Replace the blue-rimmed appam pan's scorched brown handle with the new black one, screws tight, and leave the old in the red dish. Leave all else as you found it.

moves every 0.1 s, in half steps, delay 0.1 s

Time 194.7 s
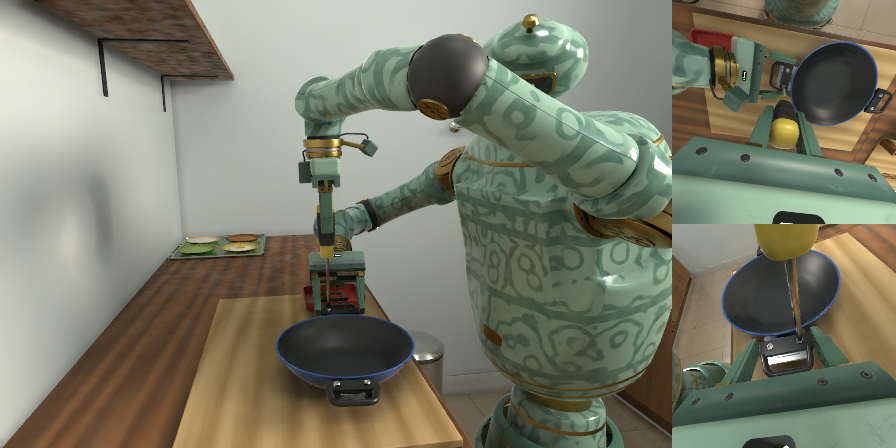C511 R501577444504557418400500495071e523551557 L495539443501600500498500400029e534481382

hold
L501502498
L501500498
L500492500
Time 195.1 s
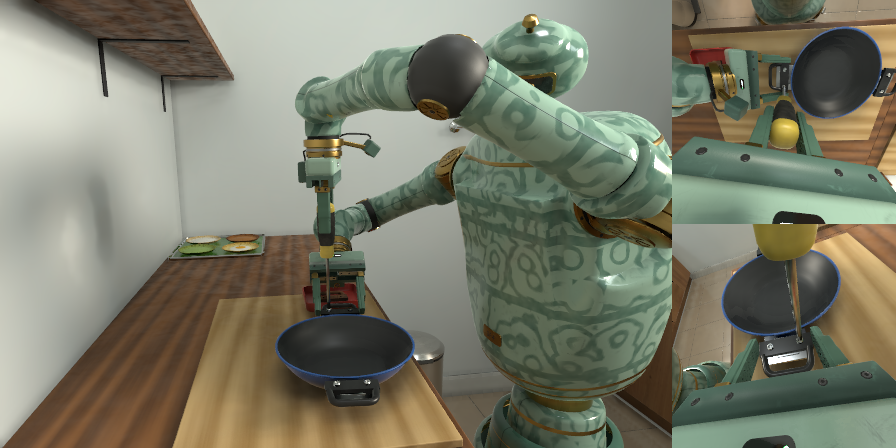C511 R501577444504557418400500495071e523551557 L495539443500600500487500401029e534480382

L500484500500492500500
L500486500498452499500
L503494499498410499500
L502498501498392499500
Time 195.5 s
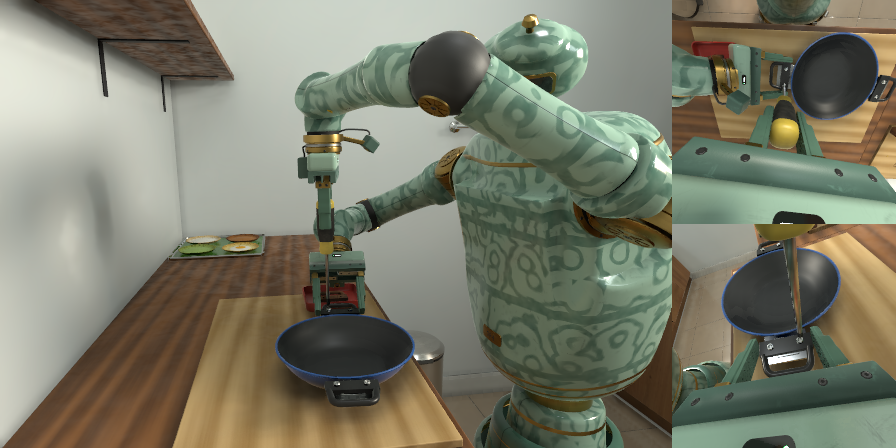C511 R501577444504557418400500495071e523551557 L495537443500600500503500400029e534479382

L502498501499388497500
L502498501499386497500e504494502
L501500498498388499500
L501500498498388499500
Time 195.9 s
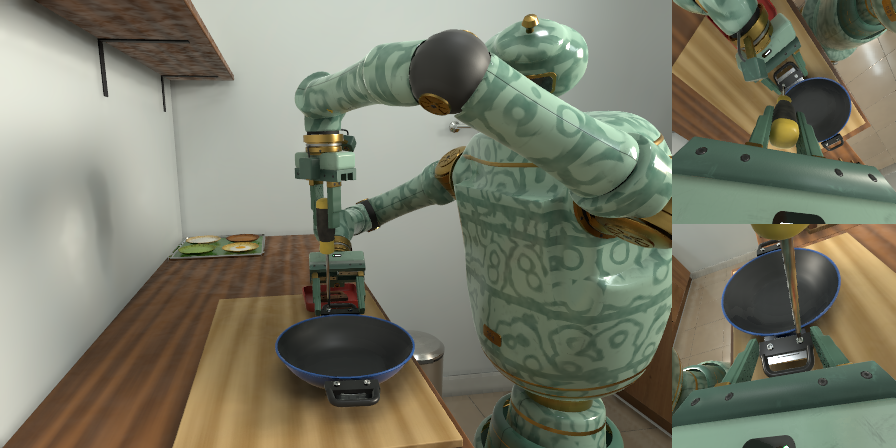C511 R501577444504557418400500495071e523551557 L495537443501600500577499436029e534479383

L500500500498386499500
L502500501498386499500
L502500501499386497500
L503498499499386497500
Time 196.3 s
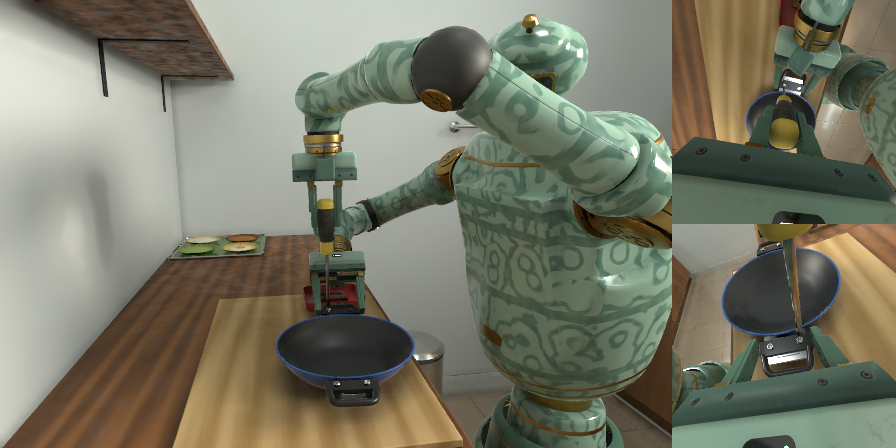C511 R501577444504557418400500495071e523551557 L495537443500600500599500517029e535478383

L500498500498388499500
L500500500498388499500
L502500501498386499500
L503500499498386499500
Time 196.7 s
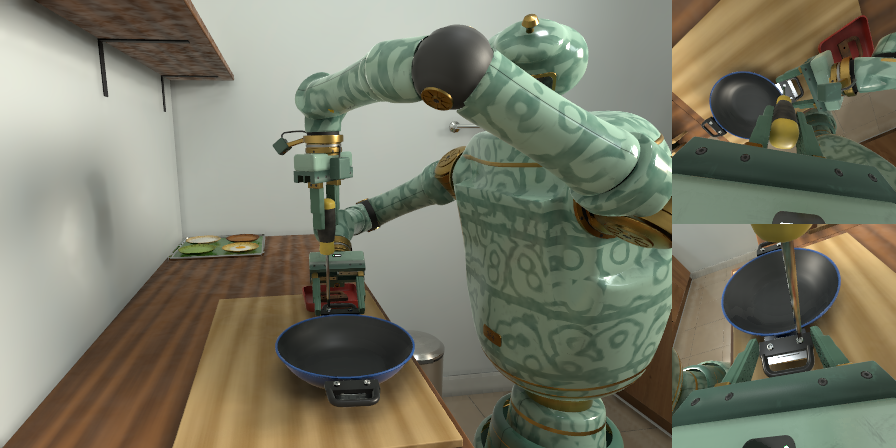C511 R501577444504557418400500495071e523551557 L495538443500600500551500586029e535478383

L502500501499388497500
L502498501499388497500
L502498501499388497500
L503500499498388499500
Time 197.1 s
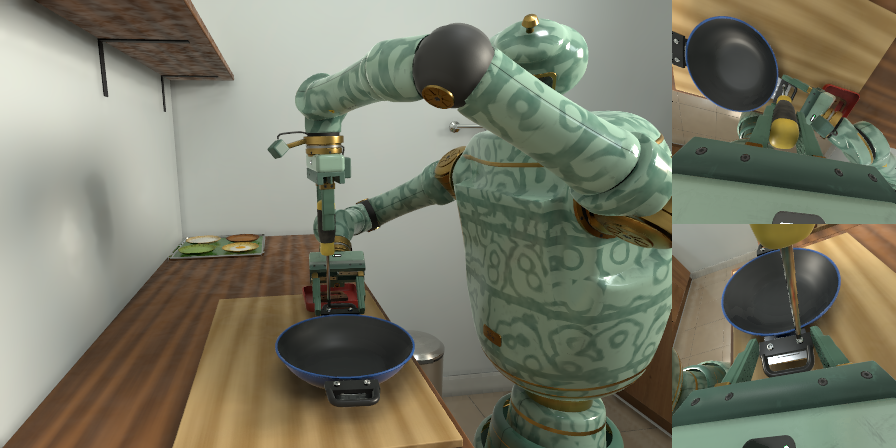C511 R501577444504557418400500495071e523551557 L495538443500600500467500595029e535477383

L501500498496386498500
L500498500499386497500e506490507
L502500501499396497500
L502506501498434499500
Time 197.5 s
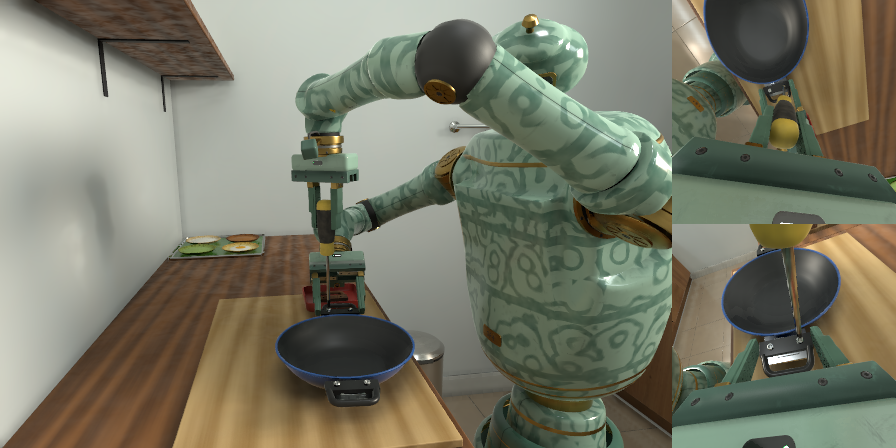C511 R501577444504557418400500495071e523551557 L495538443500600500407500536029e536476384

L502510501500486500500
L502508501502544501500
L501502498502590501500
L500502500502612501500
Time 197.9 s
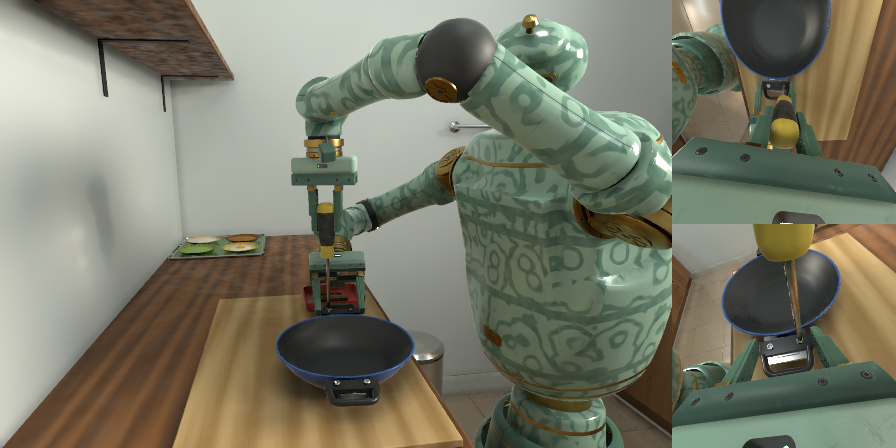C511 R501577444504557418400500495071e523551557 L495539443500600500403500523029e536476384

L500502500501616503500
L502502501501616503500
L501502498501614503500
L501502498502616501500
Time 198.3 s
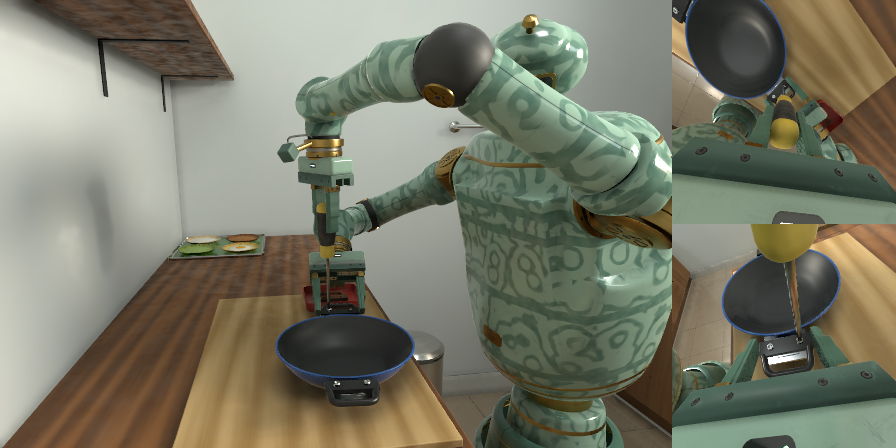C511 R501577444504557418400500495071e523551557 L495539443500600500453500588029e535477383

L501502498502616501500
L503502499501616503500
L503502499501616503500
L501502498501614503500
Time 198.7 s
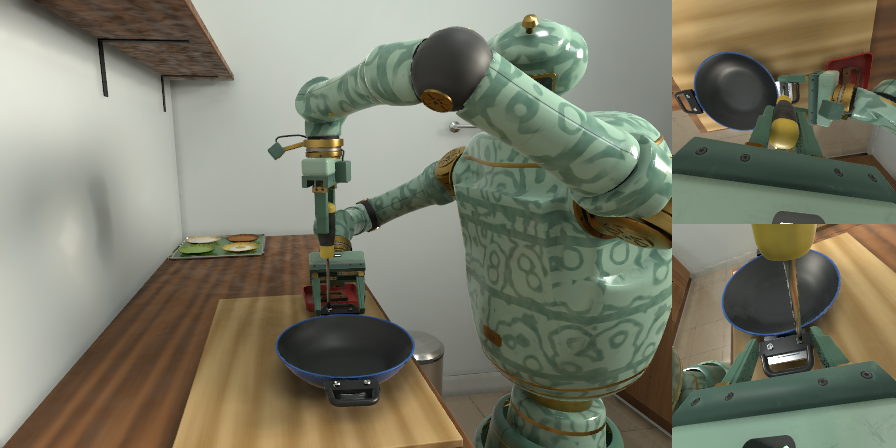C511 R501577444504557418400500495071e523551557 L495539443500600500537500593029e535478382

L501502498499614502500
L500502500499614502500
L501502498499614502500
L501502498501616503500
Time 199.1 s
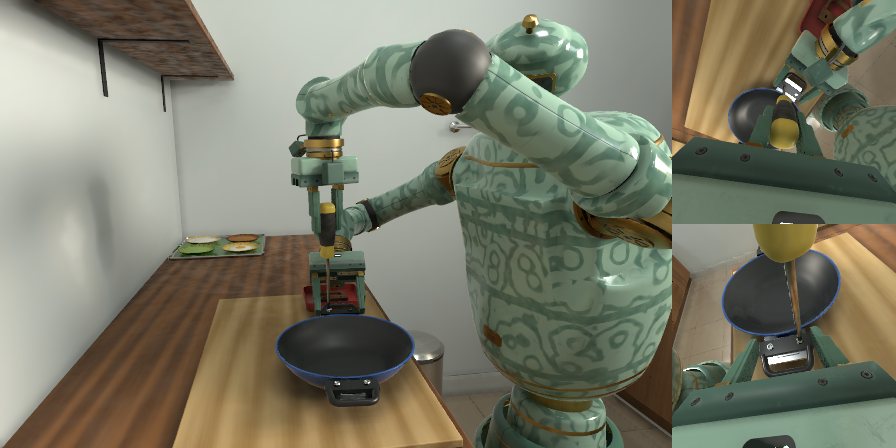C511 R501577444504557418400500495071e523551557 L495539443500600500595500532029e534479382

L501502498501616503500
L501502498501614503500
L501502498501614503500
L500502500501614503500
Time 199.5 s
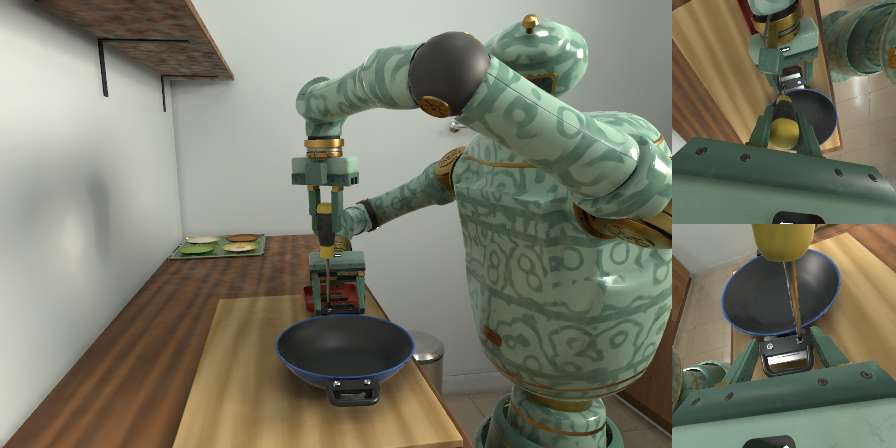C511 R501577444504557418400500495071e523551557 L495539443500600501586500449029e534480382

L500502500499616502500
L500502500501616503500
L501502498501608503500
L501502498501568503500
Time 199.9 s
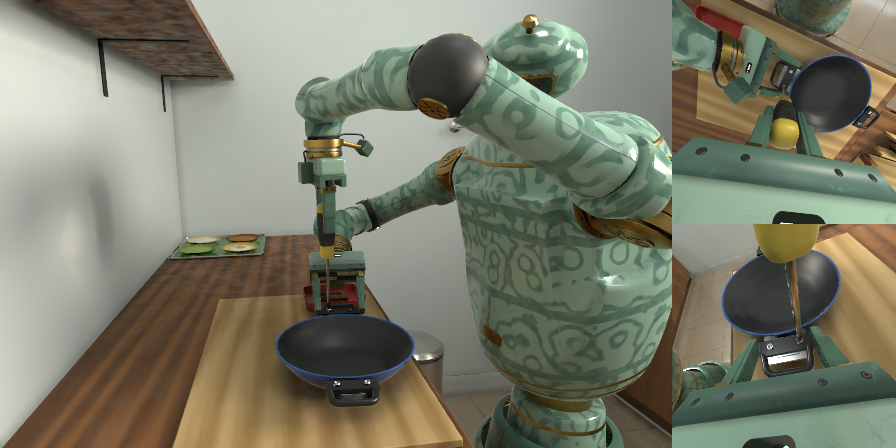C511 R501577444504557418400500495071e523551557 L495539443500600500517500401029e534480382

L500502500499526502500
L500502500
hold
hold
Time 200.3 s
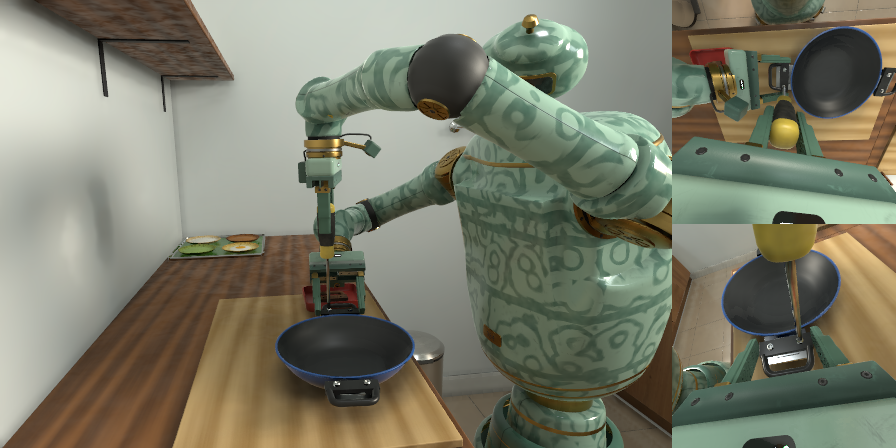C511 R501577444504557418400500495071e523551557 L495539443500600500487500401029e534480382

L500492500
L500484500500492500500
L500486500498452499500
L503494499498410499500
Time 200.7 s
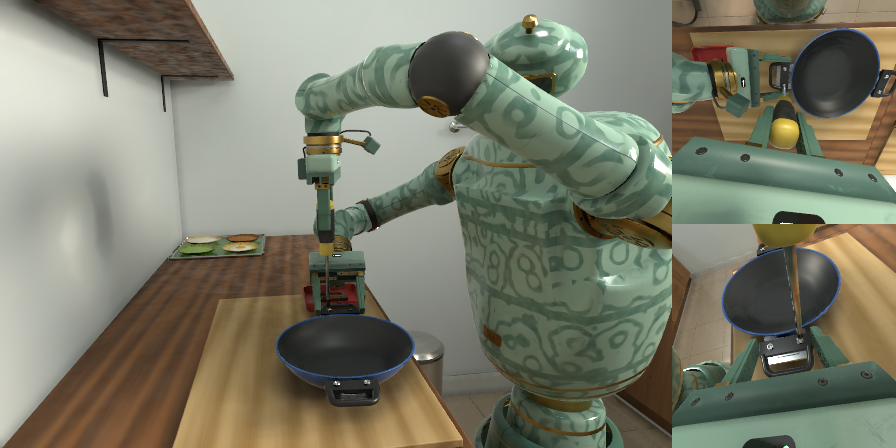C511 R501577444504557418400500495071e523551557 L495537443500600500495500400029e534480382

L503498499498392499500e504492500
L500498500499386497500
L500498500499388497500
L500500500498388499500
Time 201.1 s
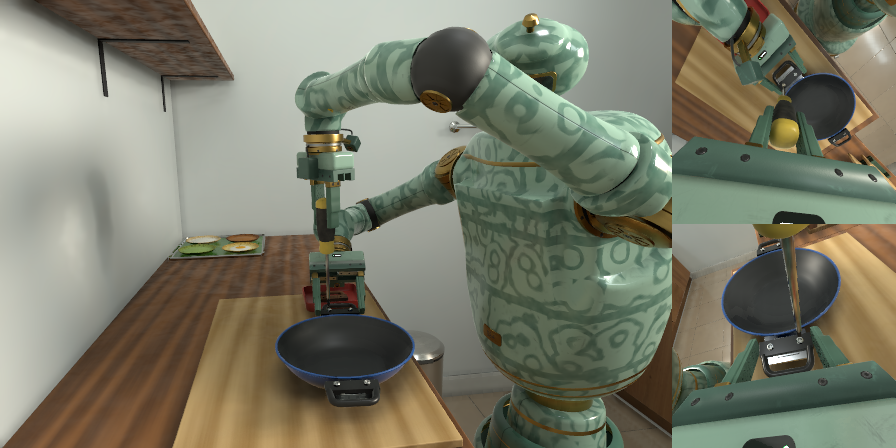C511 R501577444504557418400500495071e523551557 L495537443501600500570499428029e535478383

L502500501498388499500
L502500501498388499500
L503500499498388499500
L503500499500386500500
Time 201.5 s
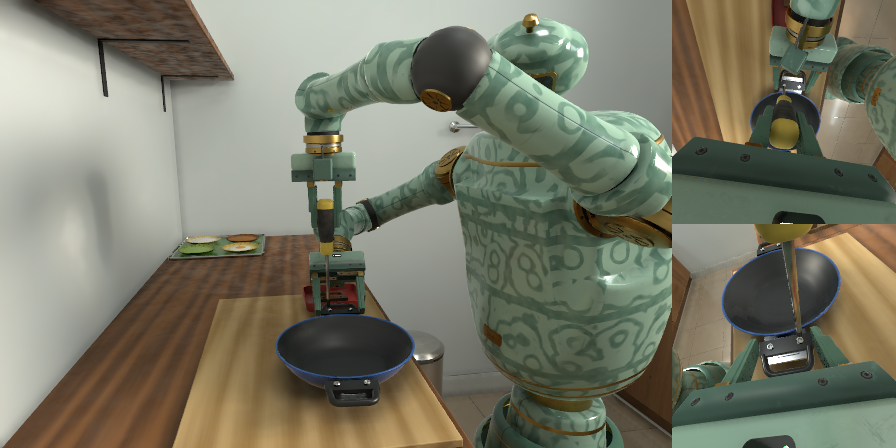C511 R501577444504557418400500495071e523551557 L495537443500600500600500506029e535478383

L500498500501386498500
L500498500499388497500
L502500501497388497500
L502500501498386499500
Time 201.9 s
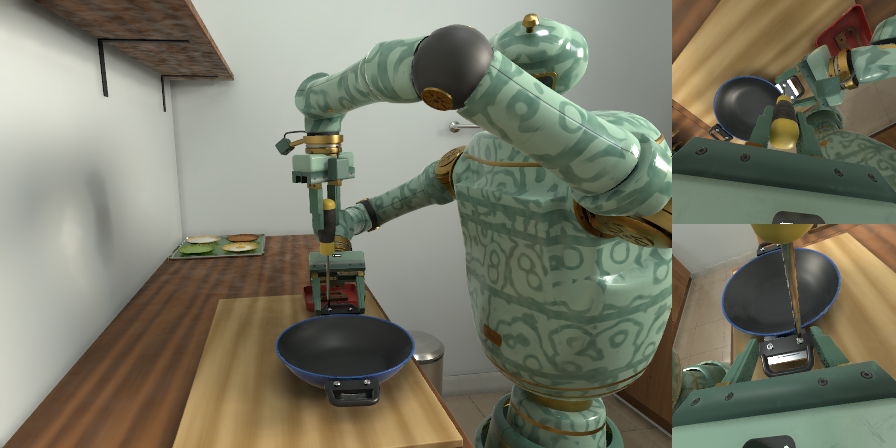C511 R501577444504557418400500495071e523551557 L495538443500600500560500580029e535478383

L502500501498386499500
L503500499499386497500e505492504
L501498498499386497500
L500498500498388499500
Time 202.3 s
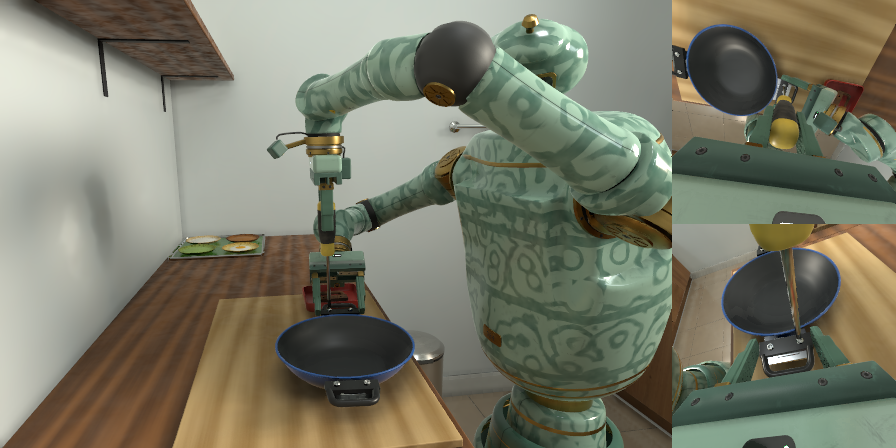C511 R501577444504557418400500495071e523551557 L495538443500600500478500597029e536477383

L502500501496388498500
L502500501497386497500
L502498501499386497500
L502500501499394497500
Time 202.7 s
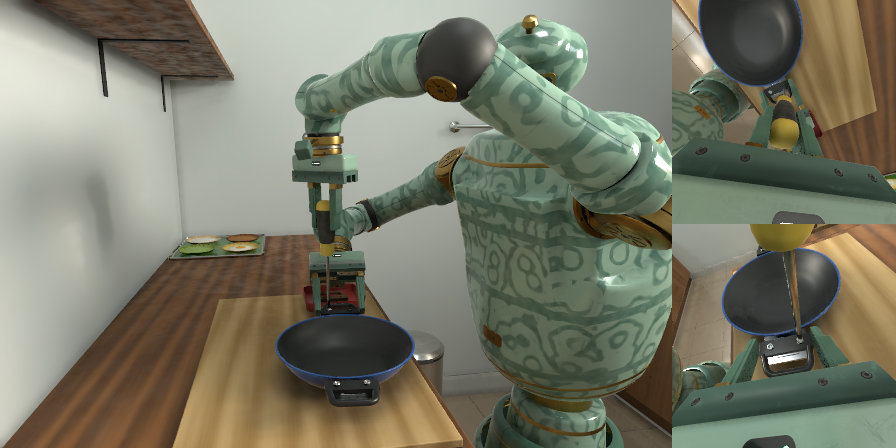C511 R501577444504557418400500495071e523551557 L495538443500600500411500546029e536476384

L502506501500436500500
L502510501500486500500
L503506499500544500500
L501502498502590501500
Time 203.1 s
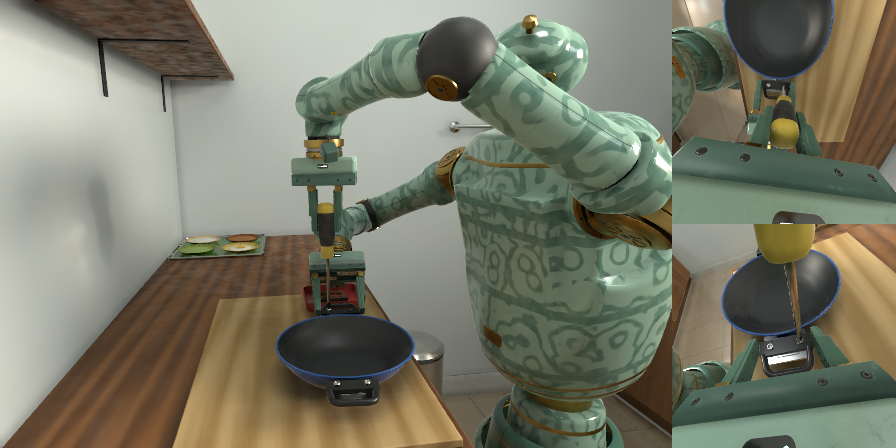C511 R501577444504557418400500495071e523551557 L495539443500600500401500515029e536475384

L501502498502610501500
L500502500501616503500
L502502501501616503500
L503502499501614503500
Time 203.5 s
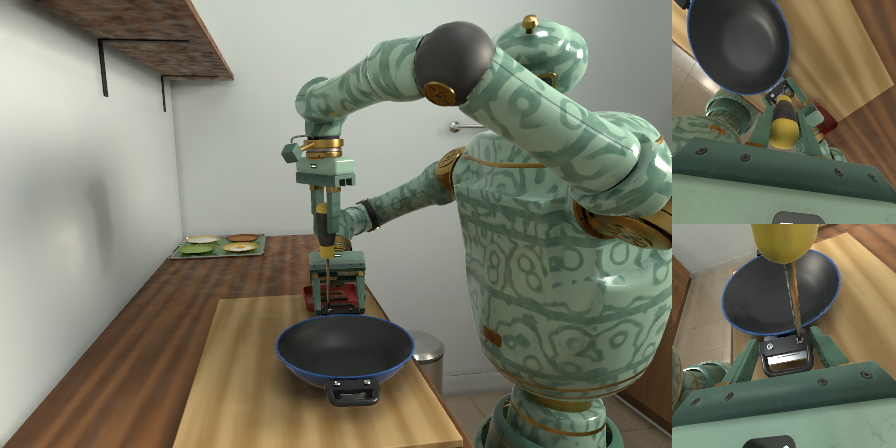C511 R501577444504557418400500495071e523551557 L495539443500600500444500583029e536477384

L501502498502616501500
L501502498502614501500
L501502498501616503500
L503502499501616503500
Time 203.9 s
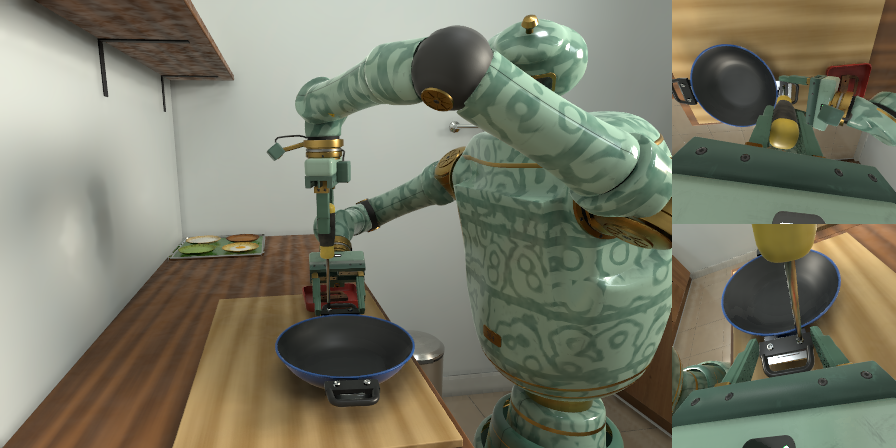C511 R501577444504557418400500495071e523551557 L495539443500600500526500596029e535478383

L500502500501614503500
L500502500499614502500
L501502498501616503500
L501502498501616503500
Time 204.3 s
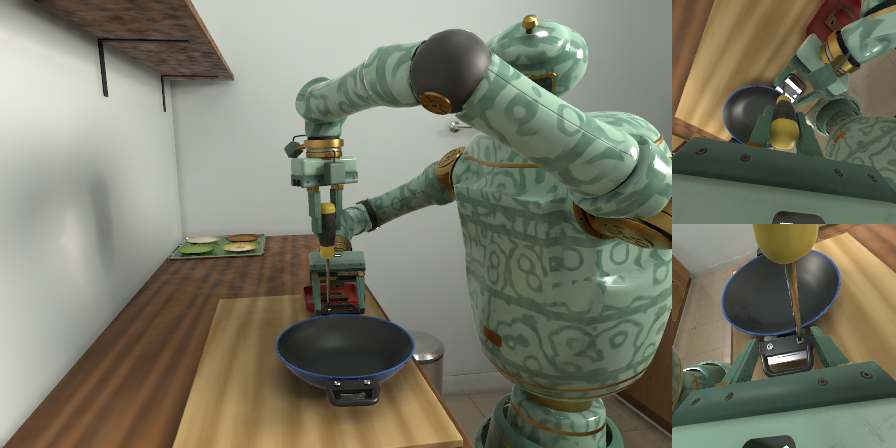C511 R501577444504557418400500495071e523551557 L495539443500600500590500543029e534479383

L501502498501616503500
L500502500501616503500
L501502498501616503500
L501502498501614503500
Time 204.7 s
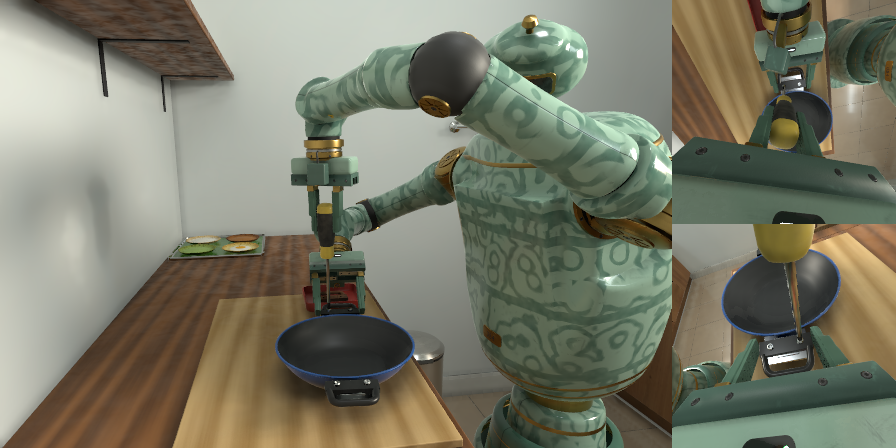C511 R501577444504557418400500495071e523551557 L495539443500600500591500459029e534480382

L501502498501616503500
L500502500501616503500
L500502500501616503500
L500502500501606503500e503494503
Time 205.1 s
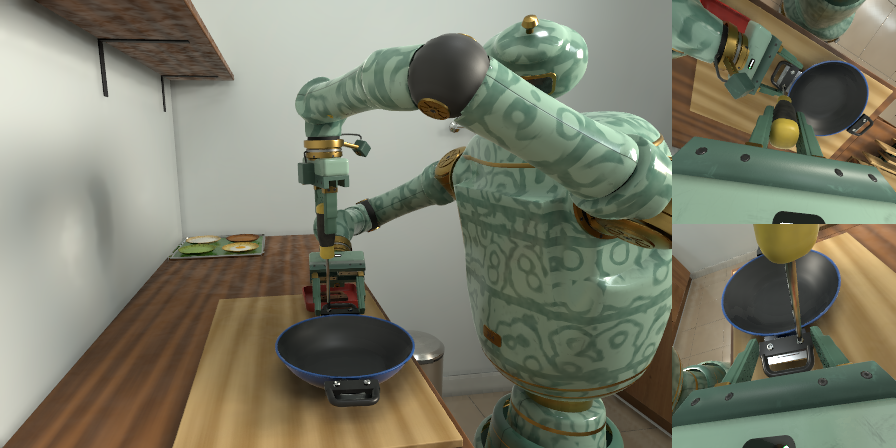C511 R501577444504557418400500495071e523551557 L495539443500600500527500404029e534480382

L500502500499566502500
L500502500499524502500
hold
L501502498
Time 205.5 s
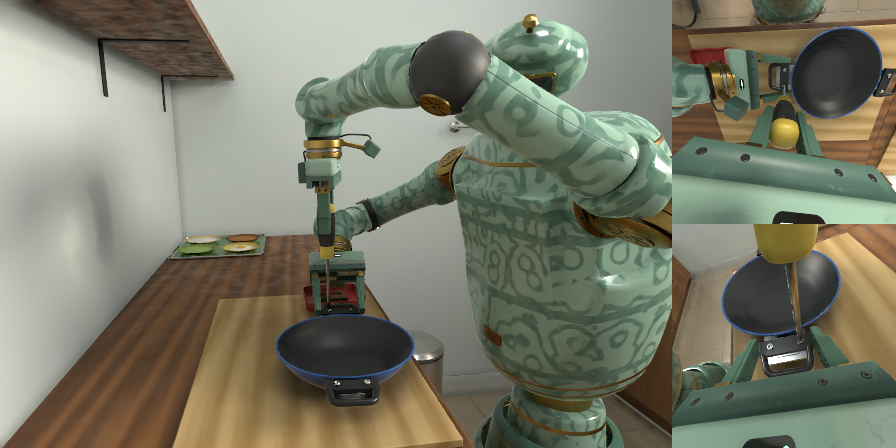C511 R501577444504557418400500495071e523551557 L495539443500600500487500401029e534479382

hold
L500500500
L500492500
L500484500500494500500
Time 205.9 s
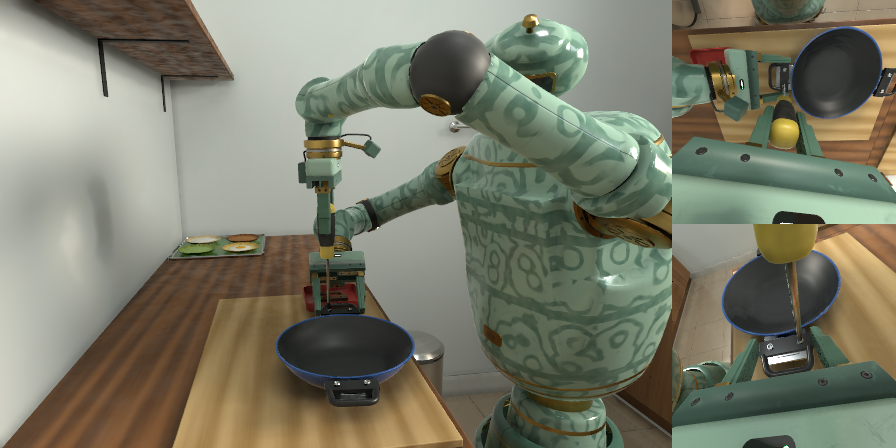C511 R501577444504557418400500495071e523551557 L495539443500600500487500401029e534479382

L501486498500454500500
L503494499498410499500
L502498501498390499500
L500498500499386497500
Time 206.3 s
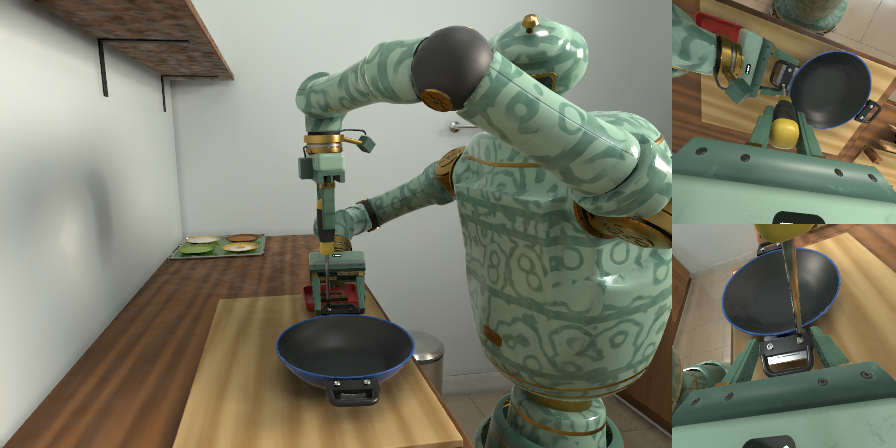C511 R501577444504557418400500495071e523551557 L495537443500600500532500405029e535478382

L500500500499386497500
L502500501499388497500
L502498501498386499500
L501498498498386499500
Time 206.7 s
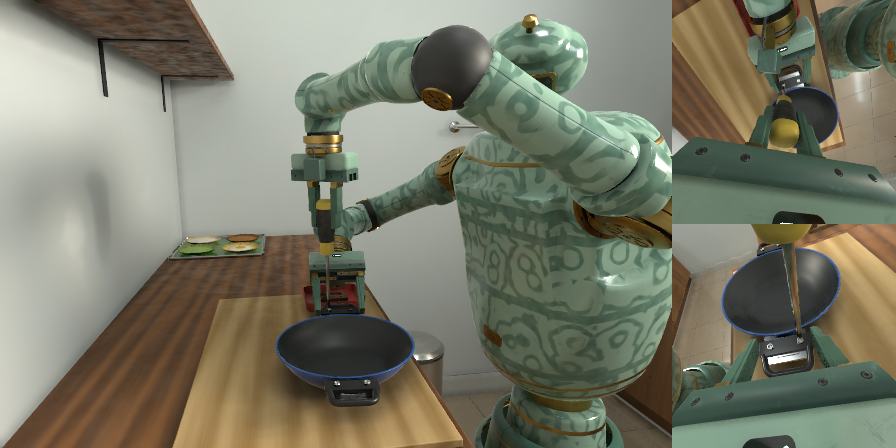C511 R501577444504557418400500495071e523551557 L495537443500600500593500464029e535478383

L502500501498388499500
L502500501499388497500
L502500501499386497500
L501500498498388499500
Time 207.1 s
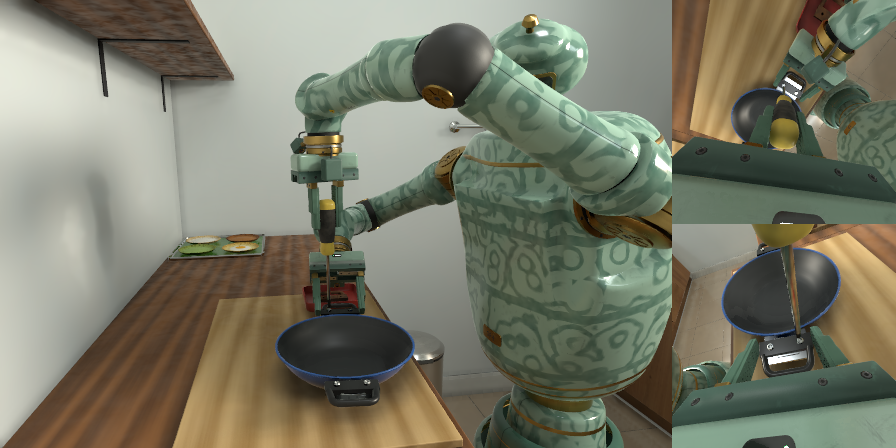C511 R501577444504557418400500495071e523551557 L495538443500600500588499547029e535477383

L501500498498386499500
L502498501498386499500
L502498501499386497500
L502500501499388497500
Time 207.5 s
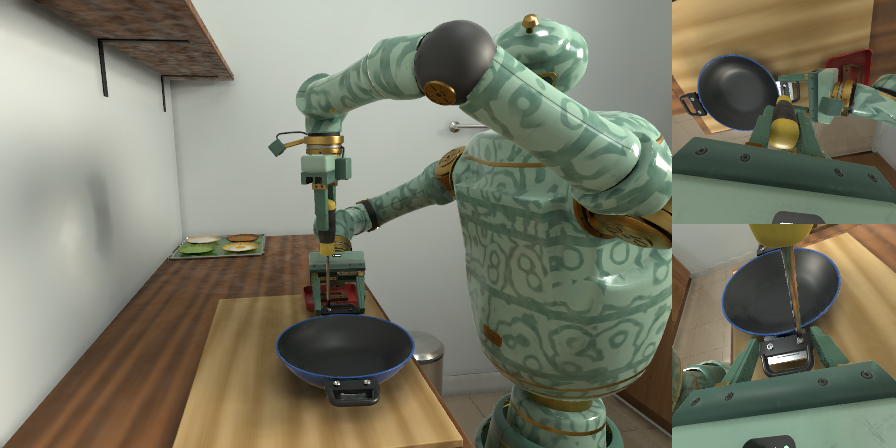C511 R501577444504557418400500495071e523551557 L495538443500600500521500598029e536476383

L500500500499386497500
L502500501496386498500
L503500499496386498500
L502498501499388497500
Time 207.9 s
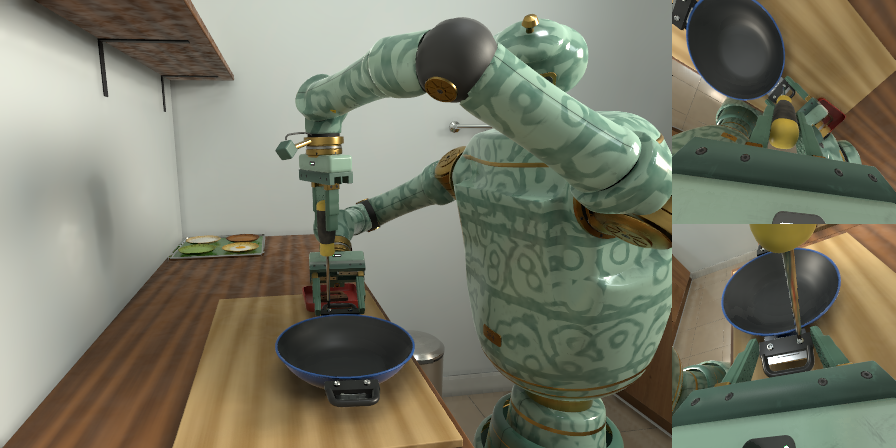C511 R501577444504557418400500495071e523551557 L495538443500600499439500579029e536476384

L500498500501388498500
L502500501498396499500
L503506499498434499500
L502510501500484500500
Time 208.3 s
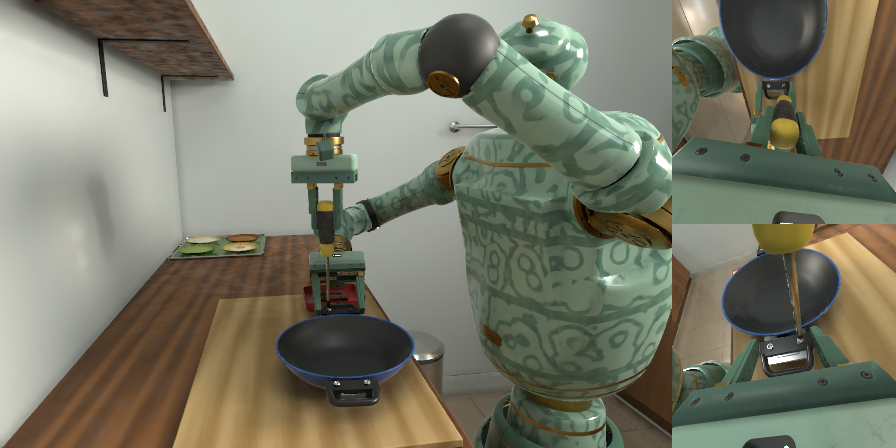C511 R501577444504557418400500495071e523551557 L495538443500600500401500513029e537474385

L500506500502544501500
L500502500502592501500
L500502500502610501500
L502502501501614503500
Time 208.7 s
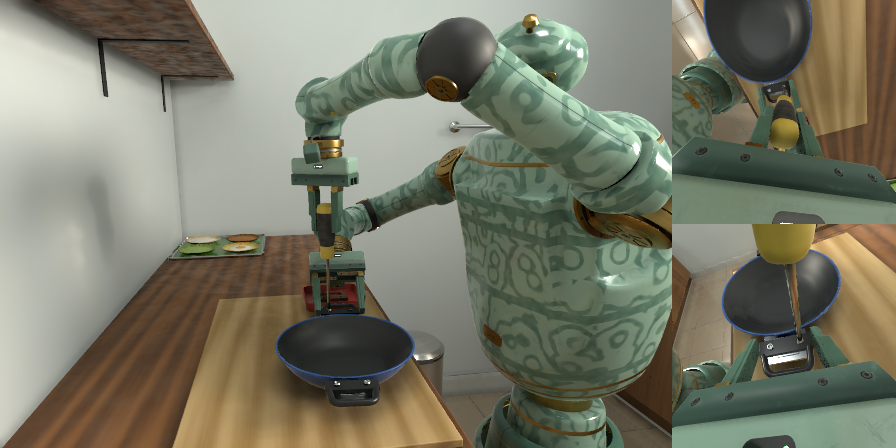C511 R501577444504557418400500495071e523551557 L495539443500600500414500552029e536475384

L503502499501614503500
L501502498502616501500
L501502498502616501500
L501502498501616503500
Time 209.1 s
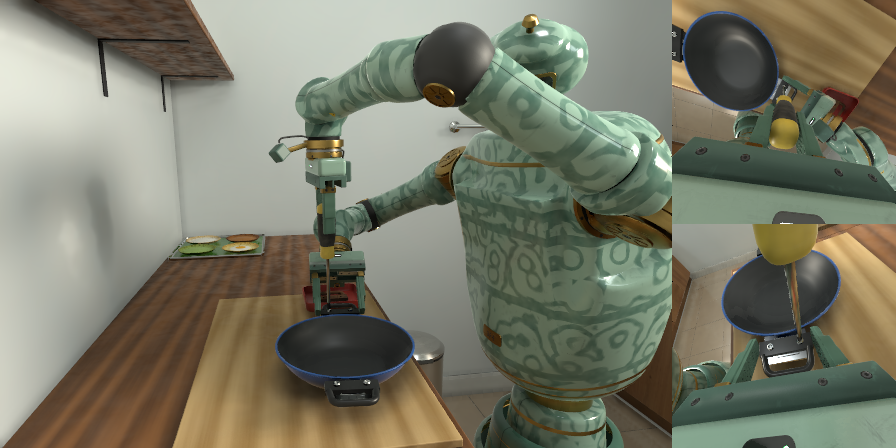C511 R501577444504557418400500495071e523551557 L495539443500600500484500599029e535477383

L503502499501614503500
L500502500501616503500
L500502500501616503500
L501502498501614503500
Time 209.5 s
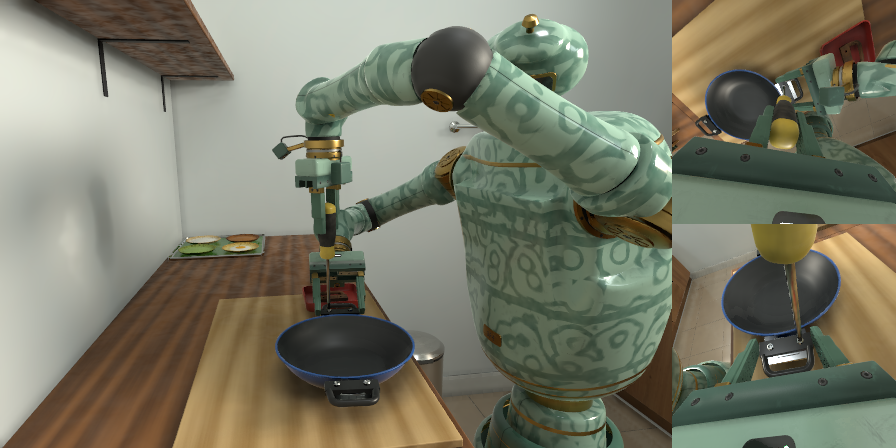C511 R501577444504557418400500495071e523551557 L495539443500600500565500576029e535478383

L501502498501614503500
L501502498501616503500
L500502500501616503500
L500502500501616503500
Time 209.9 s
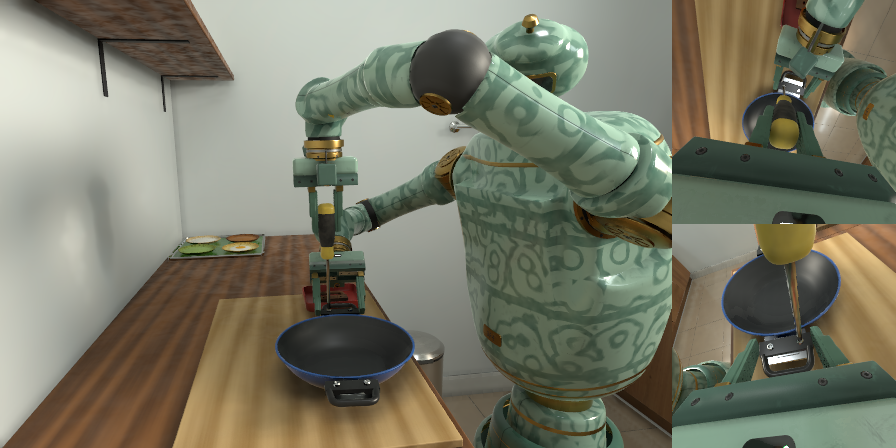C511 R501577444504557418400500495071e523551557 L495539443500600501600500500029e534479382

L501502498501614503500
L501502498501616503500
L501502498501614503500
L500502500501614503500
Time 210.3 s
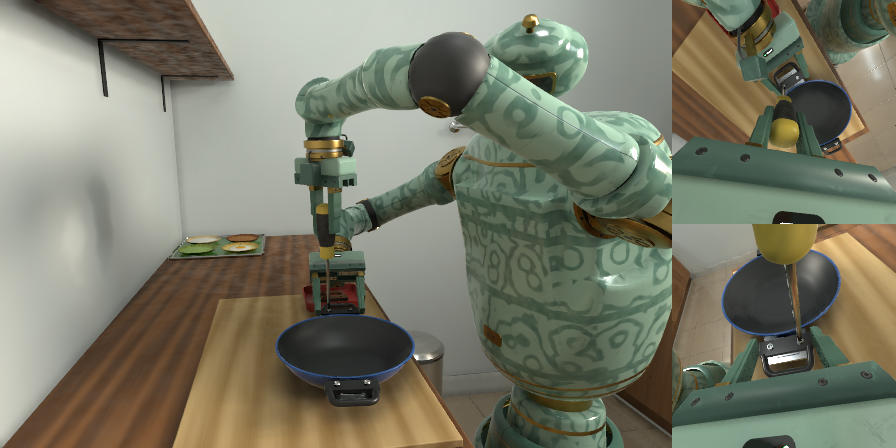C511 R501577444504557418400500495071e523551557 L495539443500600501565500424029e534480382

L500502500501616503500
L500502500501606503500
L501502498501566503500
L501502498499524502500
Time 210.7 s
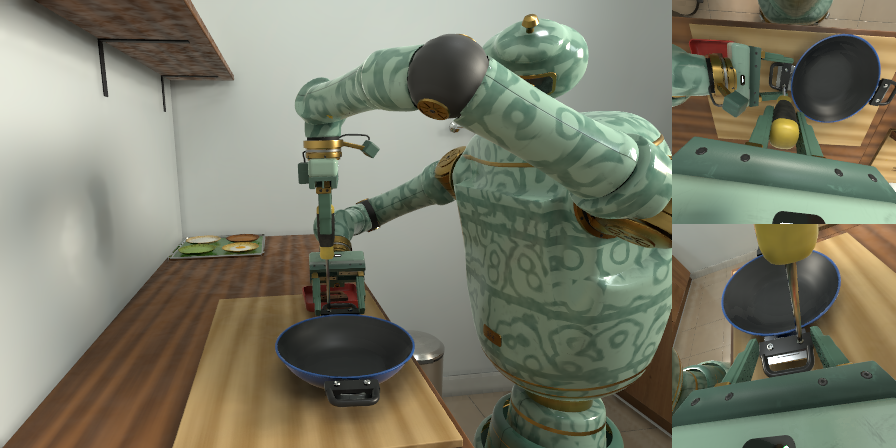C511 R501577444504557418400500495071e523551557 L495540443501600500492500400029e534480382

L500502500
hold
hold
L501492498
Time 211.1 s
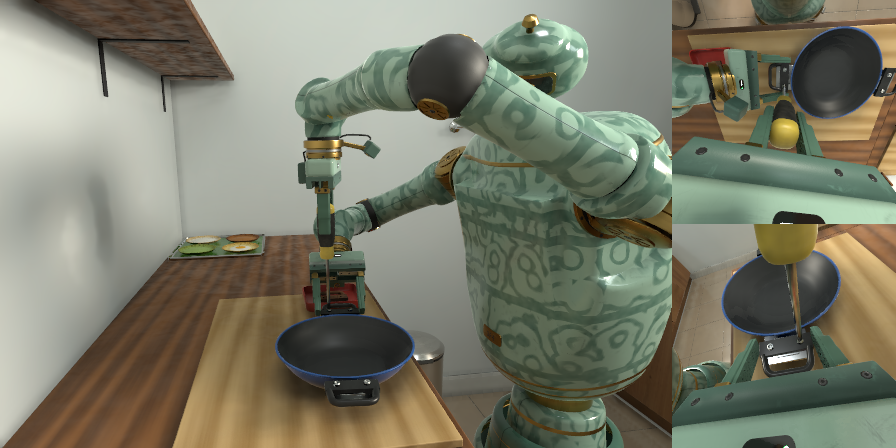C511 R501577444504557418400500495071e523551557 L495540443500600500487500401029e534480382

L501484498500494500500
L502486501500452500500e507486503
L502494501498408499500
L500498500498390499500
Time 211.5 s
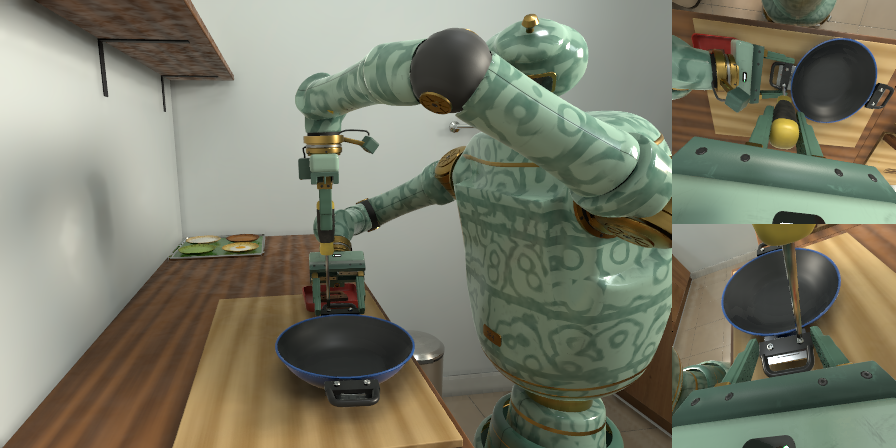C511 R501577444504557418400500495071e523551557 L495537443500600500513500401029e534479382

L500500500499388497500
L503498499499388497500
L502498501498388499500
L500500500498388499500
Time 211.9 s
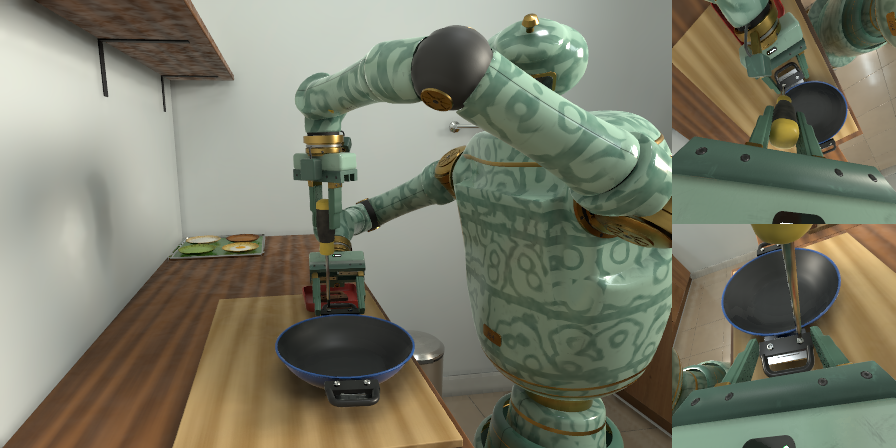C511 R501577444504557418400500495071e523551557 L495537443500600500583500445029e535478383

L500500500499388497500
L502500501499388497500
L502500501498386499500
L503500499498386499500
